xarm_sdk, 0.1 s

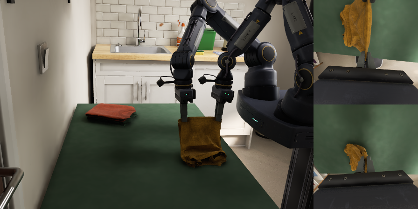R 451 17 138, -7 11 -99, -2 -99 -11, 6. L 312 14 138, 8 10 -99, -2 -99 -10, 7. Base. Camera 726 1060 551, -15 -94 -32, -99 14 4
right.set_servo_cartesian([450.6, 16.5, 137.9, -173.7, 4.0, -0.6])
right.set_gripper_position(50)
left.set_servo_cartesian([312.2, 14.5, 138.4, -174.0, -4.2, -1.8])
left.set_gripper_position(50)
base.move(0.0, 0.0, 0.0)

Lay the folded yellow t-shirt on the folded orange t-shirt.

right.set_servo_cartesian([451.3, 20.4, 158.3, -173.7, 4.1, -1.1])
right.set_gripper_position(39)
left.set_servo_cartesian([313.0, 18.4, 158.9, -173.9, -4.1, -2.0])
left.set_gripper_position(40)
base.move(0.1, 0.0, 0.0)
